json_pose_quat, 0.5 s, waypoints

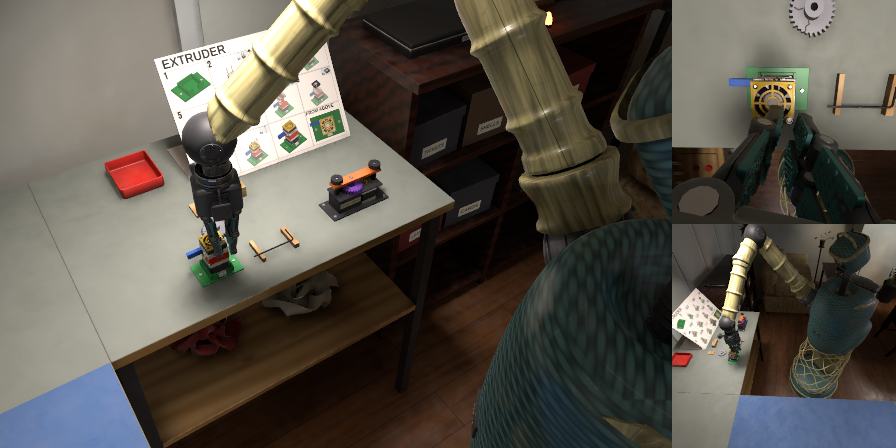R 681 -272 102, 1 -1 -100, -84 -54 -1, 14. Base. Camera 293 447 895, 17 -71 -68, -97 -26 2
{"arm": {"position": [0.681, -0.272, 0.102], "rotation": [0.000, 0.878, -0.478, 0.006], "gripper": 0.014}, "base": [0.000, 0.000, 0.000]}

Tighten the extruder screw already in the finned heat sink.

{"arm": {"position": [0.674, -0.288, 0.101], "rotation": [0.001, 0.998, 0.067, 0.001]}}
